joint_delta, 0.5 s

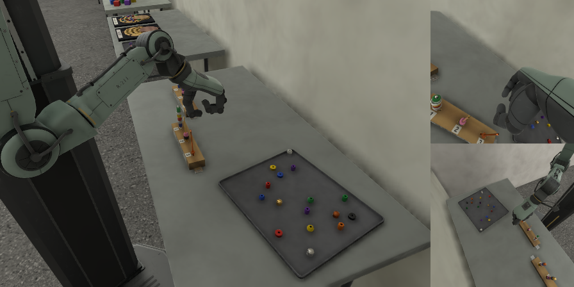R joints -97 -11 122 -18 -78 28, 76 409 135, 0 0 -100, 39 92 0, 9, tips 22 36 129, 24 76 131, 8 52 89, -13 48 79. Torso joints 772. Base. Camera 635 -65 594, -59 53 -61, 69 73 -3

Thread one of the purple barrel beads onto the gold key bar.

R698575391608573323501t500500500i500500500m500500501r500500501 B500500500
